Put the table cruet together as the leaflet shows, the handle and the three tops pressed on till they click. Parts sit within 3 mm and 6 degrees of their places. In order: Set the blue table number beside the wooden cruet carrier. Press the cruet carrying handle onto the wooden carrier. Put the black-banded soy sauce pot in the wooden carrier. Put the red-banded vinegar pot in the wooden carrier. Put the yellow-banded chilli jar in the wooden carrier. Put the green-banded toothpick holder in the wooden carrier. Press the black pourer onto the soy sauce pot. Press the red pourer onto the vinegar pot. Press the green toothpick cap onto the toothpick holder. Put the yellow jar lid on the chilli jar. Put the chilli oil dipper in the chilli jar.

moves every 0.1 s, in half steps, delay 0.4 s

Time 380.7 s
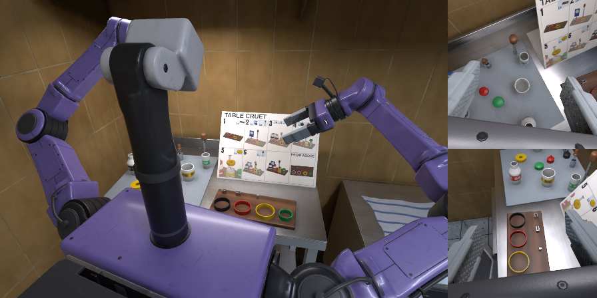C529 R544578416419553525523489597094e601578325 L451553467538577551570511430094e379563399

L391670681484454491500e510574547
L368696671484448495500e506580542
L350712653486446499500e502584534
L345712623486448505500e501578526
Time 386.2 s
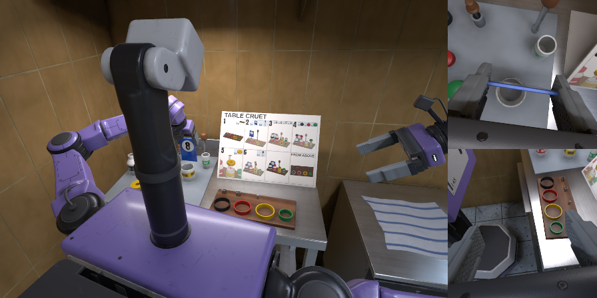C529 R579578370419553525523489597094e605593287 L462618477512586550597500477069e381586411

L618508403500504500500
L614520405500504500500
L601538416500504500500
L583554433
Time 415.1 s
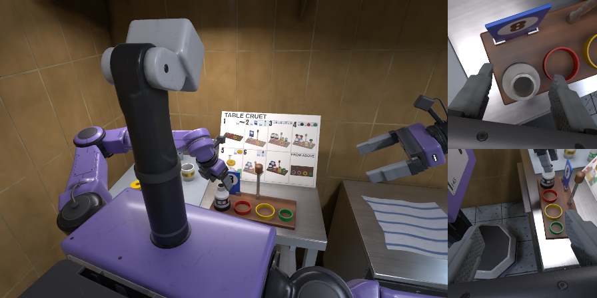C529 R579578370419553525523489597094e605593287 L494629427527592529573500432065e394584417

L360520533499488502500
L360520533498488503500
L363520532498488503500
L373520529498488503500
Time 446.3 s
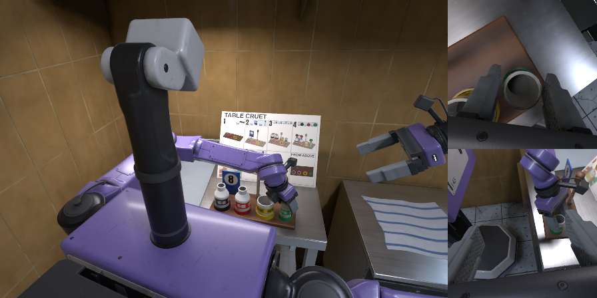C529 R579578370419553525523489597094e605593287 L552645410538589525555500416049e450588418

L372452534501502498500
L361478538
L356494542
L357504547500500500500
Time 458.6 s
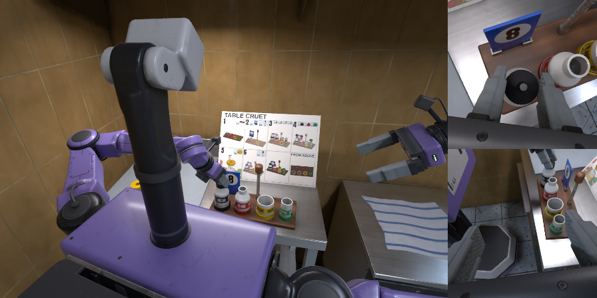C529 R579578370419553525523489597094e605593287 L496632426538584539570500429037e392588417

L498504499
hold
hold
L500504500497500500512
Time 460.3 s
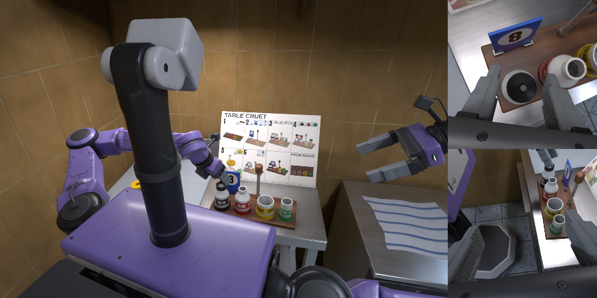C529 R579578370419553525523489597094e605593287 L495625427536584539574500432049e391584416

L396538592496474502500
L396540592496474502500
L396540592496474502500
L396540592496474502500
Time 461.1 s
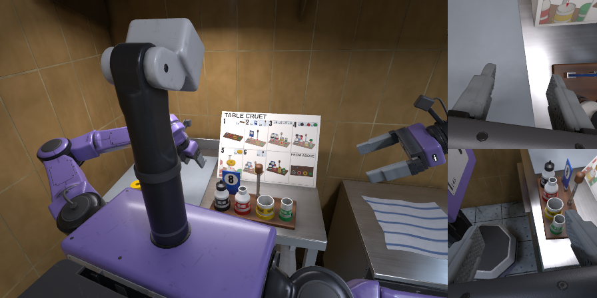C529 R579578370419553525523489597094e605593287 L465628454523587543590498457060e372591405

L396540592496474502500
L396540592496474502500
L397540590498474503500
L406536582498476503500
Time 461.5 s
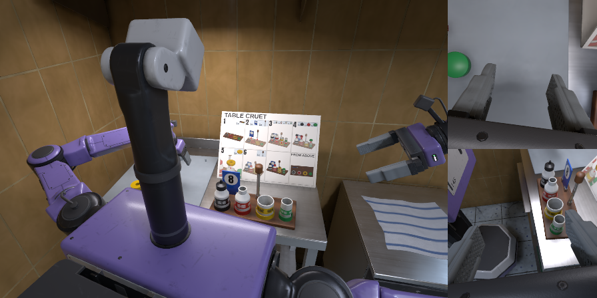C529 R579578370419553525523489597094e605593287 L449634469515589544595499469060e368594402

L417532570499480502500
L437524553499486502500
L457516538500490500500
L476508522
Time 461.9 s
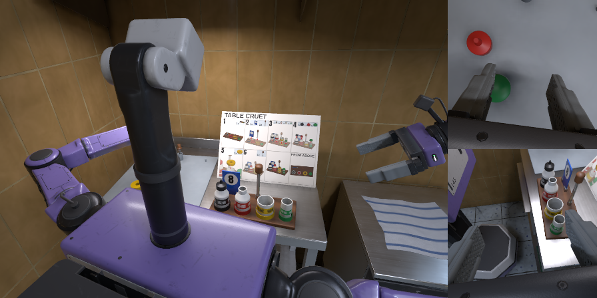C529 R579578370419553525523489597094e605593287 L432641483508590543599499483060e368595401

hold
hold
hold
hold
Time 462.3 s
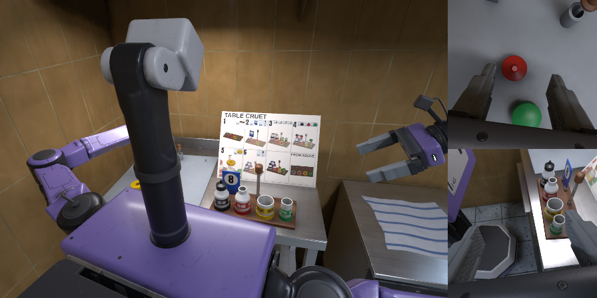C529 R579578370419553525523489597094e605593287 L423645491504591542600500491060e368596402

L501510506
L502524511
L501544516e510514513
L501556518e512518514
L499558514
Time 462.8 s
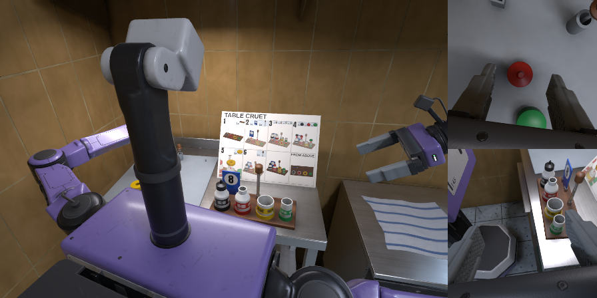C529 R579578370419553525523489597094e605593287 L421645493504590543600500492060e368596402

L501548508
L500534503
L500522500
L500512500
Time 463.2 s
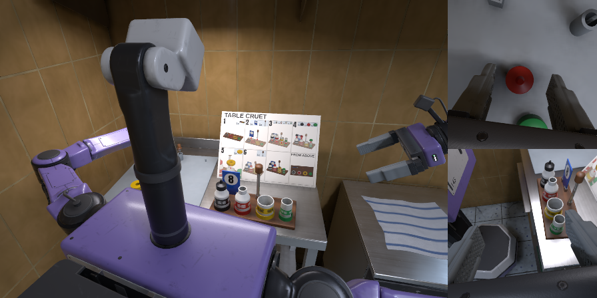C529 R579578370419553525523489597094e605593287 L422650495504590542600500492060e370597404

hold
hold
L500502500500500500460
L500500500500500500460
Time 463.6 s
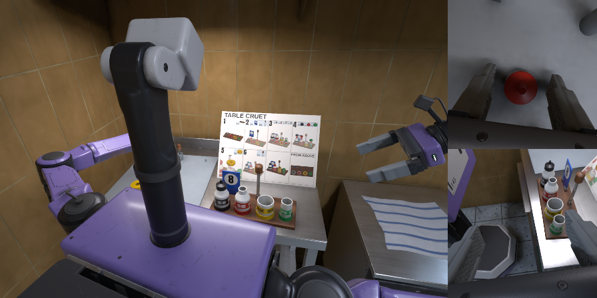C529 R579578370419553525523489597094e605593287 L422657496504590543600500492060e371599405

L500500500500500500460
L500500500500500500490
L500500500500500500490
L500500500500500500490
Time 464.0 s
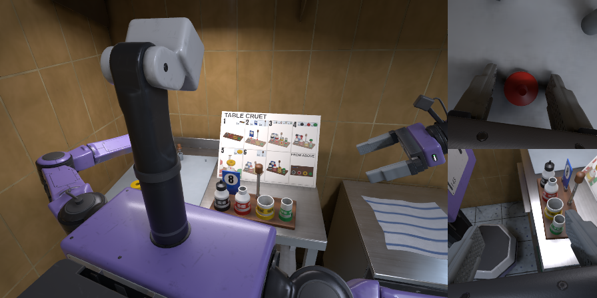C529 R579578370419553525523489597094e605593287 L422658496504590543600500492037e371599405

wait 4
L501484498500502500500
L505466494500504500500
L521440476500512500500
L542422454500520500500
L563418430499526502500
L578426413499528502500
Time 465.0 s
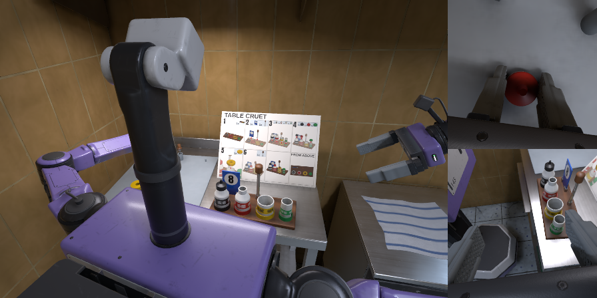C529 R579578370419553525523489597094e605593287 L422656496504590543600500491037e370599404

L587440401499528502500
L593452397500526500500
L595458394498526499500
L598462393498526499500
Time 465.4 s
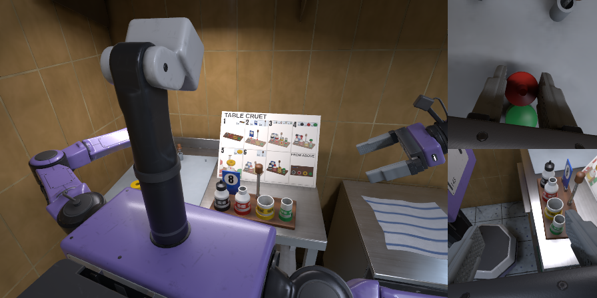C529 R579578370419553525523489597094e605593287 L430644487509590542598500479037e368596402

L601462393498526499500
L604464395498526499500e522490521
L605464397499526502500
L607464401499526502500
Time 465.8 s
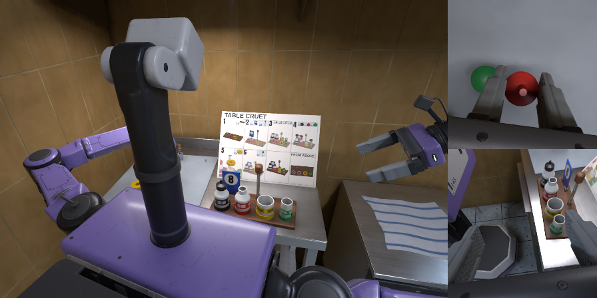C529 R579578370419553525523490597094e605593287 L445637470515590540594500465037e367594401

L611462403500526500500
L613462407498526499500
L614462408498526499500
L616464412498526499500
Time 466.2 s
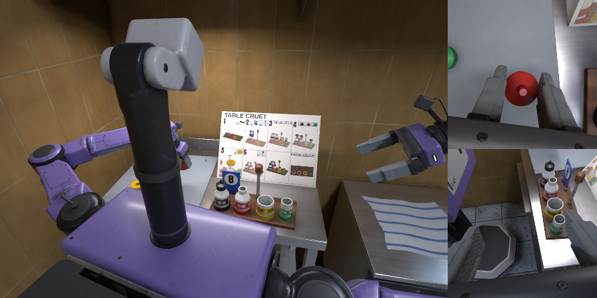C529 R579578370419553525523489597094e605593287 L461631454520590538588500453037e372592405

L618464413498528499500
L619466415500528500500
L621472416500528500500
L620482417501528498500
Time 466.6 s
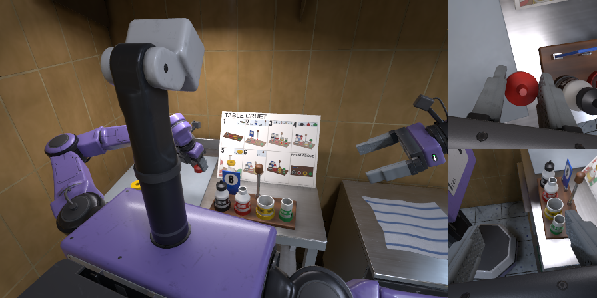C529 R579578370419553525523489597094e605593287 L479625440525590534581500441037e383586412

L608504423500530497500e598492526
L590526437500528497500e580512523
L560538457498524499500
L535538476498516499500
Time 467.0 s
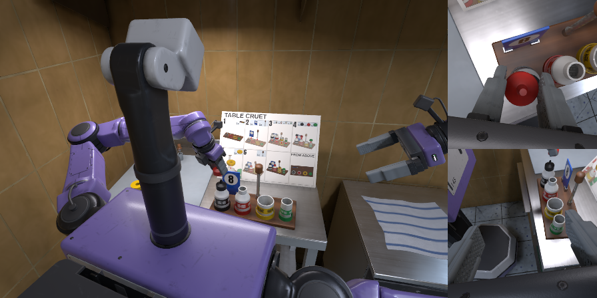C529 R579578370419553525523489597094e605593287 L498620426530591530571501429037e399580418

L514526491
L505514496
hold
hold
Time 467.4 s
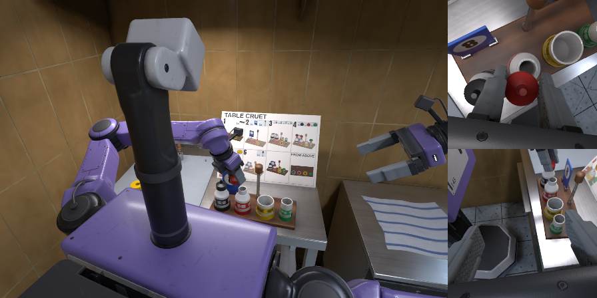C529 R579578370419553525523489597094e605593287 L510625418534591526560500420037e410582421

hold
L511506508
L521512516
L524520518
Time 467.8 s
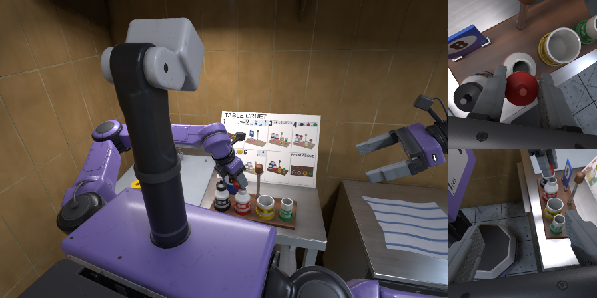C529 R579578370419553525523489597094e605593287 L511626418534591525559500419037e410583422

L521524516
L513524510
L506522505
L502520504
L500518503
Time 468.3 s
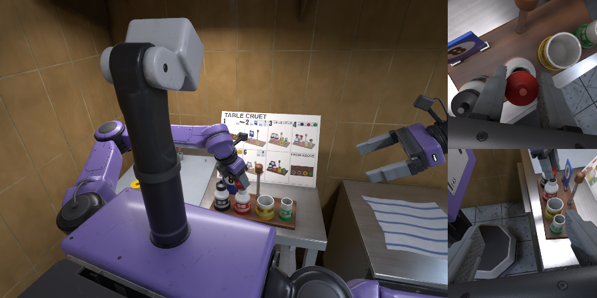C529 R579578370419553525523489597094e605593287 L513628419534591525559500419037e412583422

L500518500
L500518500
L498514499
hold
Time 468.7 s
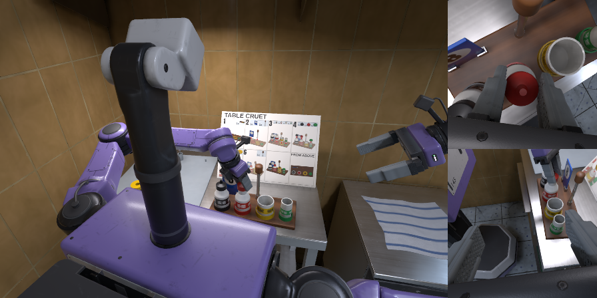C529 R579578370419553525523489597094e605593287 L515632421534591525559500419037e414585423

hold
hold
L500508500
L502510501
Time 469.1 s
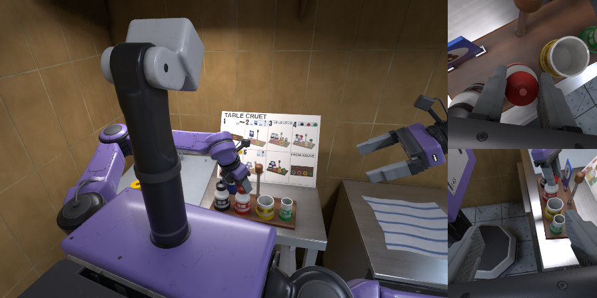C529 R579578370419553525523489597094e605593287 L515634421535590525559500419037e413586423

L502514501
L502518501
hold
hold
L502510501
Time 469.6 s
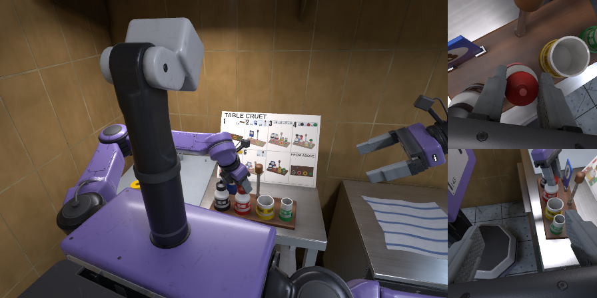C529 R579578369419553525523489597094e605593287 L515634421535590525559500420037e413586423

L500502500
L500498500
L500494500
L500492500
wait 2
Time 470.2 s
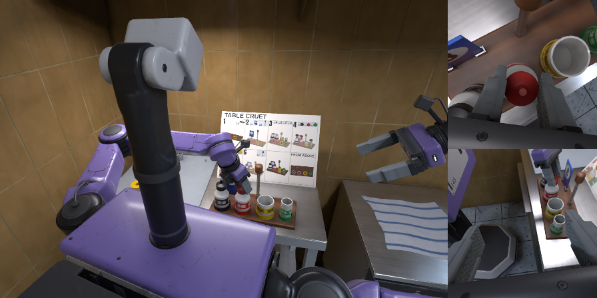C529 R579578369419553525523489597094e605593287 L515635421535590525559500419037e413586423

hold
hold
L500504500
L498506499500500500512
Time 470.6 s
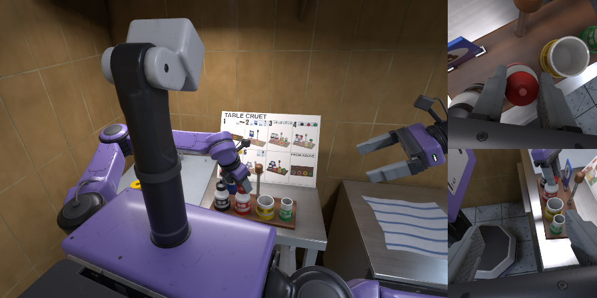C529 R579578370419553525523490597094e605593287 L515634421534591525559500419037e414586423

L498506499
hold
hold
L500500500
L500486500
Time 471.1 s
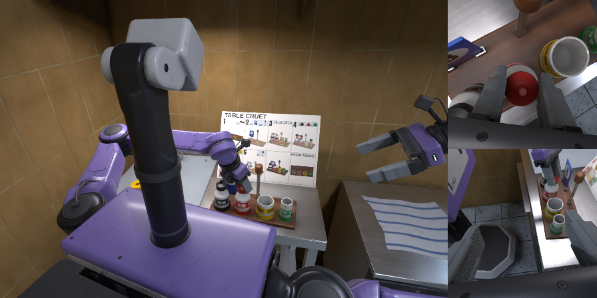C529 R579578370419553525523489597094e605593287 L515634421534591525559500419049e414586423

L499466502
L490434510501492498500
L476412525500482500500
L450420550500474500500
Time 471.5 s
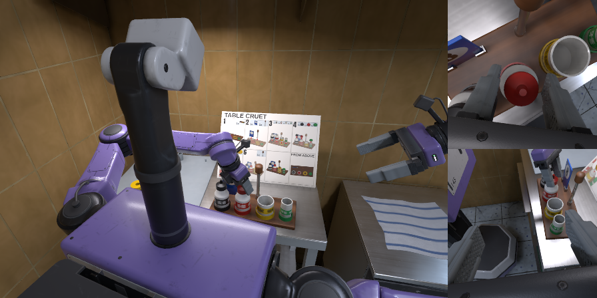C529 R579578370419553525523489597094e605593287 L515634421534591525559500419049e413586423

L425448573500470500519
L407486587500470500500
L395514593500472500500
L390532590499474502500
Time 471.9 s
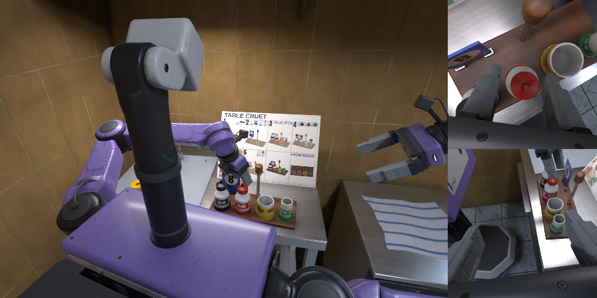C529 R579578370419553525523489597094e605593287 L513625423533590527563500423049e412582422

L385538583499476502500
L381540578500476503500
L377540573502476501500e409538461
L375540569502476501500e414540458
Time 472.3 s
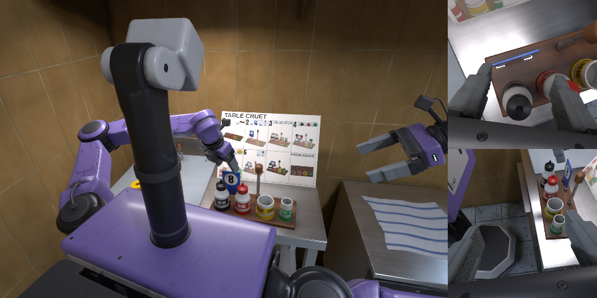C529 R579578370419553525523489597094e605593287 L496623438528590532576499435068e397582418

L374540568500476500500
L372540564499476502500
L370540563499476502500
L370540563500474503500
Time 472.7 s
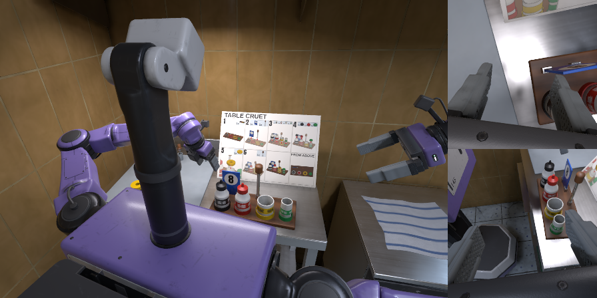C529 R579578370419553525523489597094e605593287 L477629450524590536584499445068e383588413

L370540563502474501500
L371542561502474501500
L373544559500476500500
L385546553500478500500
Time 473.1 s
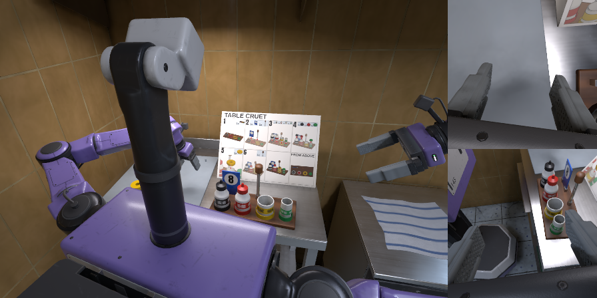C529 R579578370419553525523489597094e605593287 L460634459520591537589499455068e373592407

L398544546499480502500
L428540533502484501500
L452532521502488501500
L474522511500492500500
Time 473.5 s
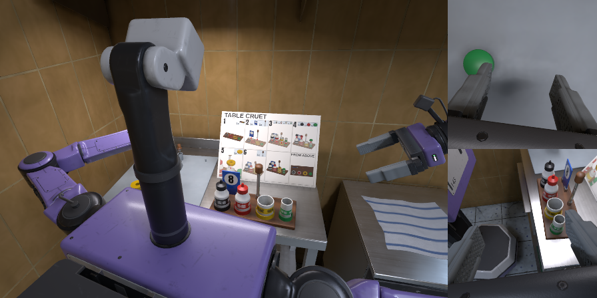C529 R579578370419553525523489597094e605593287 L437642470513591540595499469068e363596397

hold
hold
hold
hold
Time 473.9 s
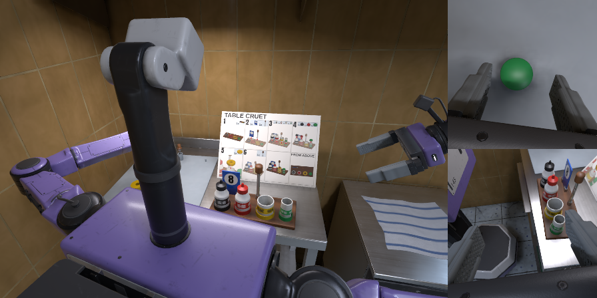C529 R579578370419553525523489597094e605593287 L428647474510591541597500476068e361598394

L504512508
L505528516
L507544518
L504550515
L502544507
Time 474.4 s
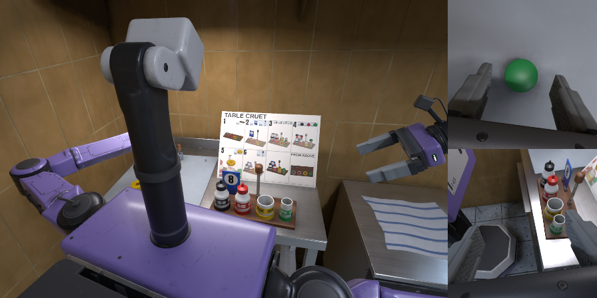C529 R579578370419553525523489597094e605593287 L427648475510591541597500477068e361598394

L500532503
hold
hold
hold
